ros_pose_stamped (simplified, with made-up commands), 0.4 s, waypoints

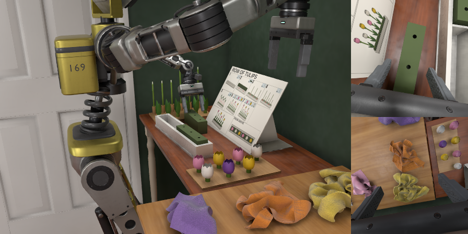R 418 -400 393, -8 0 -100, 0 100 0, 110. L 435 324 86, -1 -47 -88, -100 1 0, 72. Base. Camera -81 -1122 546, 27 91 -31, 96 -29 -4
right_pose: {position: {x: 0.4178, y: -0.3997, z: 0.3926}, orientation: {x: 0.001, y: -0.999, z: 0.002, w: 0.042}}
right_gripper: {position: 0.1100}
left_pose: {position: {x: 0.4351, y: 0.3242, z: 0.0857}, orientation: {x: 0.683, y: -0.689, z: 0.170, w: 0.173}}
left_gripper: {position: 0.0718}
base: {forward: 0.0000, left: 0.0000, turn_left: 0.000}

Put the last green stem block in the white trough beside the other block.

right_pose: {position: {x: 0.4176, y: -0.3996, z: 0.3926}, orientation: {x: 0.001, y: -0.999, z: 0.002, w: 0.042}}
left_pose: {position: {x: 0.4350, y: 0.3239, z: 0.0616}, orientation: {x: 0.684, y: -0.688, z: 0.170, w: 0.172}}
base: {forward: -0.0002, left: 0.0000, turn_left: 0.000}
